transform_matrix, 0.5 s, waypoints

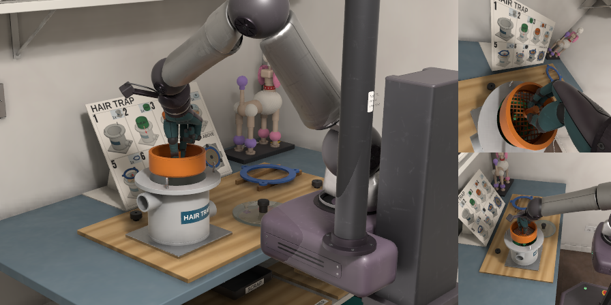R 492 87 211, 0 0 -100, 63 -78 0, 8, tips 14 34 124, 24 57 125, 7 58 125, -10 42 57, -21 42 52. Base. Camera -712 1014 685, 71 -64 -29, -67 -74 0
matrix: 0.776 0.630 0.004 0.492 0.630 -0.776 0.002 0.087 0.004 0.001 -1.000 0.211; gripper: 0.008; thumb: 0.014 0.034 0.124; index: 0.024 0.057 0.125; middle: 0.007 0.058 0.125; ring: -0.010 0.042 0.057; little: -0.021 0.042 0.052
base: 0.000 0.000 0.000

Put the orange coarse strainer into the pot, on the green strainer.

matrix: 0.777 0.630 0.004 0.493 0.630 -0.777 0.002 0.086 0.004 0.001 -1.000 0.195; gripper: 0.000; thumb: 0.015 0.041 0.122; index: 0.023 0.055 0.124; middle: 0.006 0.053 0.123; ring: -0.010 0.043 0.056; little: -0.021 0.042 0.051
